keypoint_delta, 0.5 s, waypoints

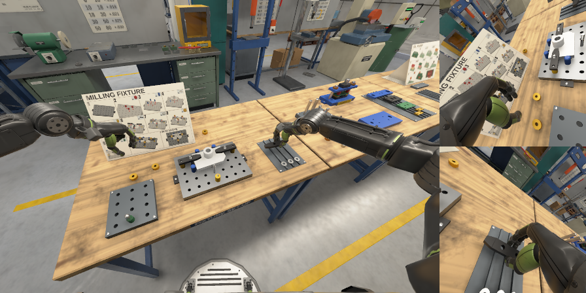R 278 500 506, 1 100 0, -18 0 98, 20, tips 15 28 124, 24 63 126, 7 64 125, -10 41 58, -21 40 53. L -342 408 379, 0 100 -1, -40 0 -92, 29, tips 15 -25 124, 23 -69 125, 6 -69 126, -10 -40 66, -21 -39 60. Base. Head -1 46. Camera 569, 0 72 69, 100 0 0

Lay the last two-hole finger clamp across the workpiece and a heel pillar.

R391468442484501516514501485t503525491i498486496m499489495r499501498l500501498 L499500500t500500500i500499500m500500500r500500500l500500500 B500500500
